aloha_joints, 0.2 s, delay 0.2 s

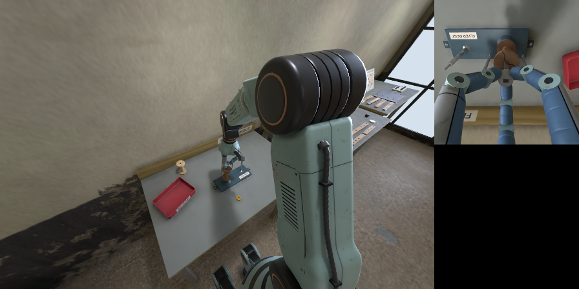R joints 16 15 109 4 45 -79, 415 -122 181, 1 0 -100, 50 87 1, 15, tips 0 -16 146, 13 6 147, -14 8 147. Torso joints 202. Base. Head -32 43. Camera 47 166 735, 62 -39 -68, -53 -85 0
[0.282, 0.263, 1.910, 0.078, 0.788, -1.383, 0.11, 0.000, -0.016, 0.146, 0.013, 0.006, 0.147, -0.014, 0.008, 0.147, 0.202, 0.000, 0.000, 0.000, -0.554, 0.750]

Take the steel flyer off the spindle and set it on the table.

[0.395, 0.216, 1.989, 0.109, 0.768, -1.519, 0.00, 0.000, -0.001, 0.139, -0.007, -0.003, 0.135, 0.007, -0.004, 0.135, 0.202, 0.000, 0.000, 0.000, -0.553, 0.750]
